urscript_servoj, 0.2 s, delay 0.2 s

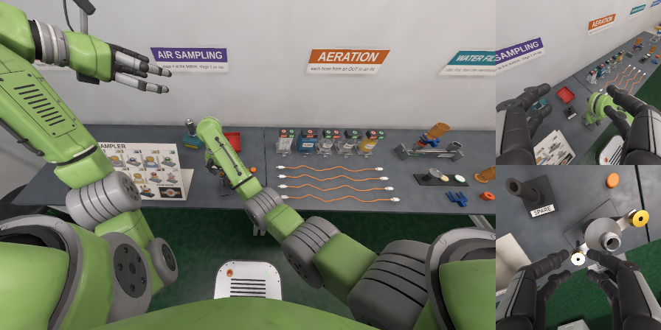R joints -38 38 11 65 62 -151 -147, 511 139 166, 0 -1 -100, -38 -92 1, 25, tips 18 -21 147, 18 20 146, -18 20 146, -18 -20 147. L joints 34 13 94 51 133 -159 136, 517 251 595, 62 -54 -57, -66 -75 0, 85, tips 18 50 147, 18 -50 147, -18 -50 147, -18 50 147. Torso joints 763. Base. Camera 106 5 799, 57 2 -82, 3 -100 0
servoj([-0.6664, 0.6548, 0.1852, 1.1397, 1.0840, -2.6323, -2.5681]) # right
rq_move(204) # right
set_thumb([0.018, -0.021, 0.147]) # right
set_index([0.018, 0.020, 0.146]) # right
set_middle([-0.018, 0.020, 0.146]) # right
set_ring([-0.018, -0.020, 0.147]) # right
servoj([0.5903, 0.2337, 1.6402, 0.8869, 2.3145, -2.7794, 2.3755]) # left
rq_move(84) # left
set_thumb([0.018, 0.050, 0.147]) # left
set_index([0.018, -0.050, 0.147]) # left
set_middle([-0.018, -0.050, 0.147]) # left
set_ring([-0.018, 0.050, 0.147]) # left
set_torso([0.763])
set_base([0.000, 0.000, 0.0000])

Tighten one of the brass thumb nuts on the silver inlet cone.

servoj([-0.6645, 0.6594, 0.1607, 1.1628, 1.0863, -2.6271, -2.6149]) # right
rq_move(209) # right
set_thumb([0.018, -0.018, 0.147]) # right
set_index([0.018, 0.018, 0.146]) # right
set_middle([-0.018, 0.017, 0.146]) # right
set_ring([-0.018, -0.017, 0.147]) # right
rq_move(83) # left
set_index([0.018, -0.051, 0.146]) # left
set_middle([-0.018, -0.051, 0.147]) # left
set_ring([-0.018, 0.051, 0.147]) # left
set_base([0.000, 0.000, -0.0003])
